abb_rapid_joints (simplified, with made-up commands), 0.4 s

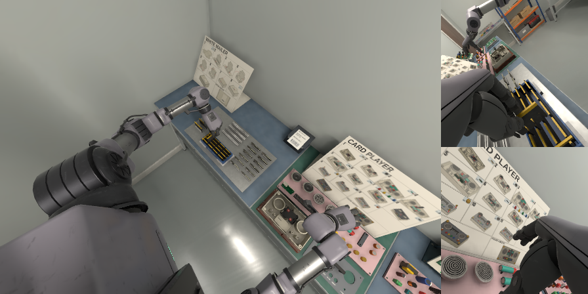R joints 12 -4 90 151 47 -156, 619 -190 138, 34 -19 -92, 88 -27 38, 96, tips 15 -12 123, 26 105 124, 5 106 125, -16 106 122, -40 102 103. L joints 5 46 85 88 -90 -89, 393 434 123, 2 -9 -100, -8 99 -10, 0, tips 15 -40 123, 21 -53 125, 5 -52 125, -12 -42 56, -28 -40 52. Torso joints 578. Base. Camera 193 51 869, 23 36 -90, 84 -55 0
T_ROB_R: MoveAbsJ [12.1,-4.2,89.8,150.5,46.8,-156.0], v10, fine, tool0;
T_ROB_R: g_MoveTo 96.0;
T_ROB_R: Set_thumb [15.0,-12.0,123.1];
T_ROB_R: Set_index [25.9,105.4,124.4];
T_ROB_R: Set_middle [5.0,106.3,125.3];
T_ROB_R: Set_ring [-16.1,106.2,121.7];
T_ROB_R: Set_little [-39.7,102.0,103.2];
T_ROB_L: MoveAbsJ [4.8,45.8,84.9,88.1,-89.7,-88.9], v10, fine, tool0;
T_ROB_L: g_MoveTo 0.0;
T_ROB_L: Set_thumb [14.8,-39.6,123.4];
T_ROB_L: Set_index [20.9,-52.5,125.3];
T_ROB_L: Set_middle [5.0,-51.6,124.9];
T_ROB_L: Set_ring [-11.7,-42.2,56.0];
T_ROB_L: Set_little [-27.6,-39.6,51.5];
Set_torso [577.7];
Set_base [0.0,0.0,0.0];

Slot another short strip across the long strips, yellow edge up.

T_ROB_R: MoveAbsJ [12.1,-4.2,89.8,150.4,46.8,-156.0], v10, fine, tool0;
T_ROB_L: MoveAbsJ [2.9,45.5,84.7,88.2,-88.2,-90.2], v50, fine, tool0;
T_ROB_L: Set_thumb [17.6,-59.2,115.3];
T_ROB_L: Set_index [20.0,-41.1,121.2];
T_ROB_L: Set_middle [5.0,-43.5,120.8];
T_ROB_L: Set_ring [-11.5,-41.8,56.6];
T_ROB_L: Set_little [-27.3,-39.3,52.3];
Set_base [0.1,0.1,0.0];
